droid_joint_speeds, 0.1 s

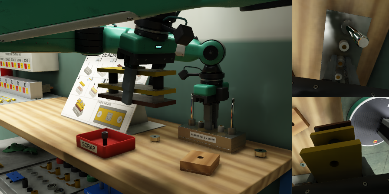R joints 101 60 -90 129 109 -82 -33, 422 -197 183, -6 25 -97, -98 -22 1, 56. L joints 90 -7 -101 44 97 -82 -28, 723 -90 56, 2 0 -100, 98 21 2, 16. Torso joints 556. Base. Camera 131 -698 278, 51 84 -17, 85 -52 -1

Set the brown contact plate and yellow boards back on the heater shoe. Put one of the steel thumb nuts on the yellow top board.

[-0.05, -0.33, 0.03, -0.48, 0.00, -0.06, -0.14, 0.58, -0.01, 0.01, 0.00, 0.01, -0.02, 0.04, 0.00, 0.67, -0.001, 0.000, 0.000, 0.00]
